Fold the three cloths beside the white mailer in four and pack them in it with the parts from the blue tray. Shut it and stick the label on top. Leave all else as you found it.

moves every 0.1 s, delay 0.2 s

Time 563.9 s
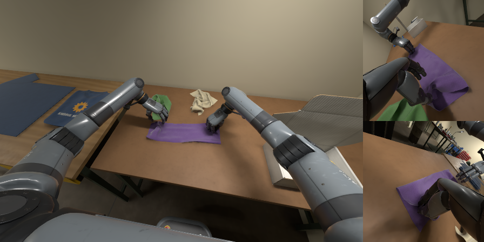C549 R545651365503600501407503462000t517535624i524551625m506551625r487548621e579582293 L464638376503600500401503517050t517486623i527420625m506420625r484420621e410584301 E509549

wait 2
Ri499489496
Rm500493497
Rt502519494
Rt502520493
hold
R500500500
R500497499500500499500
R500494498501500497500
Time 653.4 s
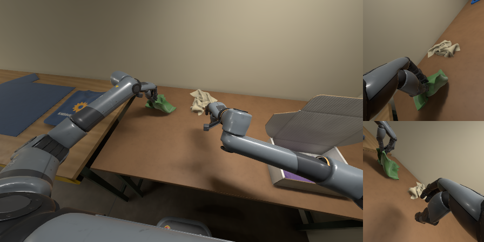C549 R533615355496595530489470595040t517518624i526575625m506575625r485575621e613580265 L459615399511598515441519422000t516462624i524449625m506449625r487453621e400584293 E509549

R505504492505500501500 L503463495506499494500
R504504492505500501500 L504463495506499495500
R503503492506500501500 L504463495507499495500
R503503493506500501500 L505464494507499494500
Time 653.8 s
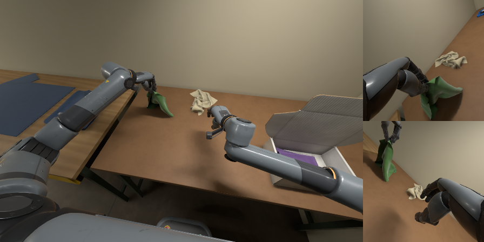C549 R535617352495592539489461591040t517518624i526575625m506575625r485575621e615583259 L461596397520594526444533424000t516462624i524449625m506449625r487453621e396582290 E509549

R503503494505500500500 L505464493507499495500
R502503494504500500500 L506465491507499495500
R502503494504500500500 L508465489507499495500e494497495
R502503495504500501500 L510465488507499495500
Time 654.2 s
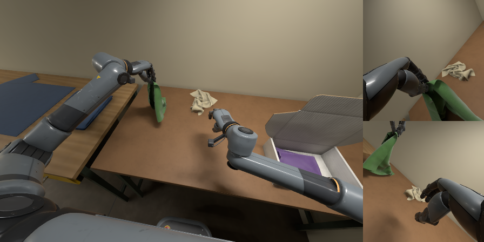C549 R536618350495589545489455589040t517518624i526575625m506575625r485575621e615585254 L463582395525590536448544427000t516462624i524449625m506449625r487453621e394581288 E509549

R502503495504500501500 L511465487507499495500
R502503495504500501500 L512466485507498495500
R501503495505500500500e502501492 L512467485507498495500
R501503495505500500500e501501492 L513467484507499495500
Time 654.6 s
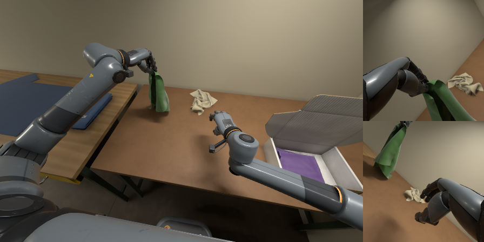C549 R537618348494586550490449586040t517518624i526575625m506575625r485575621e616587250 L468567389531584545453555431000t516462624i524449625m506449625r487453621e393581287 E509549

R501503495504500500500e501503491 L513467484507499495500
R502503495504500501500 L513468485507499495500
R502503494505500501500 L514467485507499495500
R502503494505500501500 L514467485506499496500
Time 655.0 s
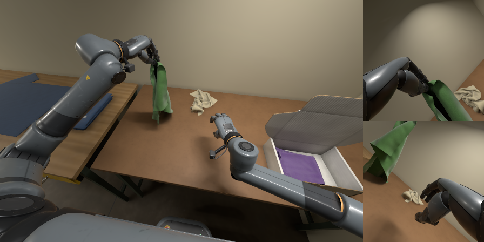C549 R538620346493582557490443581040t517518624i526575625m506575625r485575621e616588246 L474551382536575556460566437000t516462624i524449625m506449625r487453621e394583287 E509549

R502503494505500500500 L514468485506498496500
R502503494505500500500 L515469484506498496500
R502503494505500501500 L516470484506499496500
R502503494505500501500 L516469484506499497500
